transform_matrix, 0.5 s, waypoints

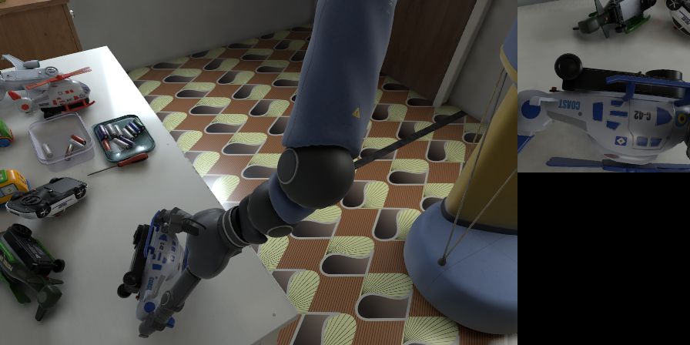R 700 -957 813, 13 -72 -68, -97 -24 7, 152, tips 0 -98 173, 15 97 174, -15 94 176. Camera 981 -727 1378, -69 -14 -71, -22 98 2
matrix: 0.209 -0.969 0.131 0.700 -0.650 -0.238 -0.721 -0.957 0.730 0.066 -0.680 0.813; gripper: 0.152; thumb: 0.000 -0.098 0.173; index: 0.015 0.097 0.174; middle: -0.015 0.094 0.176

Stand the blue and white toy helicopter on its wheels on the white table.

matrix: 0.210 -0.969 0.129 0.701 -0.650 -0.237 -0.722 -0.958 0.730 0.068 -0.680 0.840; thumb: 0.000 -0.079 0.180; index: 0.015 0.082 0.179; middle: -0.015 0.078 0.182
